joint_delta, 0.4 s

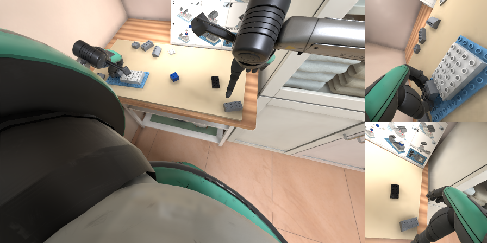R joints 102 14 -93 112 -124 93 -81, 422 81 160, 0 0 -100, 100 0 0, 96, tips 15 -12 123, 21 106 124, 4 106 125, -13 107 122, -28 104 102. L joints -34 37 45 124 22 -68 6, 310 587 45, -14 44 -89, -94 -34 -2, 25, tips 12 -26 124, 23 -66 125, 5 -66 126, -10 -43 56, -22 -42 51. Torso joints 235. Base. Camera 110 37 465, 33 31 -89, 56 -82 -8

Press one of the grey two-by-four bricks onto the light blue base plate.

R501501501501501501500500 L499506501502512485494501t500501500i500498500m500498500r500501500l501500501 B500500500
